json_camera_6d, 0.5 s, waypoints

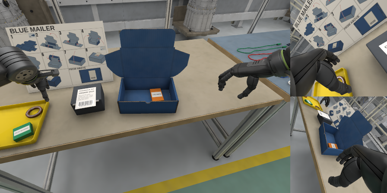R 268 -17 426, -4 68 73, -77 -49 41, 43, tips 13 11 104, 18 67 105, 3 67 105, -10 68 102, -23 70 92. L -388 -16 537, -10 74 66, 48 62 -63, 65, tips 13 0 105, 18 -78 105, 4 -78 105, -10 -79 102, -23 -80 90. Base. Head 0 45. Camera 475, 0 -71 -71
{"right": {"position": [0.268, -0.017, 0.426], "rotation": [-0.638, 0.543, -0.545, -0.769, -0.488, 0.413], "gripper": 0.043, "thumb": [0.013, 0.011, 0.104], "index": [0.018, 0.067, 0.105], "middle": [0.003, 0.067, 0.105], "ring": [-0.010, 0.068, 0.102], "little": [-0.023, 0.070, 0.092]}, "left": {"position": [-0.388, -0.016, 0.537], "rotation": [0.873, -0.256, 0.415, 0.479, 0.616, -0.626], "gripper": 0.065, "thumb": [0.013, 0.000, 0.105], "index": [0.018, -0.078, 0.105], "middle": [0.004, -0.078, 0.105], "ring": [-0.010, -0.079, 0.102], "little": [-0.023, -0.080, 0.090]}, "base": [0.000, 0.000, 0.000], "head": [0.002, 0.781]}

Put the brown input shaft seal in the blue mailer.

{"right": {"position": [0.268, -0.017, 0.426], "rotation": [-0.638, 0.544, -0.545, -0.769, -0.489, 0.413], "gripper": 0.044, "thumb": [0.013, 0.012, 0.104], "index": [0.018, 0.068, 0.105], "middle": [0.003, 0.067, 0.105], "ring": [-0.010, 0.068, 0.102], "little": [-0.023, 0.070, 0.092]}, "left": {"position": [-0.479, 0.020, 0.550], "rotation": [0.453, -0.540, 0.709, 0.890, 0.323, -0.322], "gripper": 0.065, "thumb": [0.013, -0.001, 0.105], "index": [0.018, -0.078, 0.105], "middle": [0.004, -0.078, 0.105], "ring": [-0.010, -0.078, 0.102], "little": [-0.023, -0.080, 0.090]}, "base": [0.000, 0.000, 0.001], "head": [0.002, 0.781]}
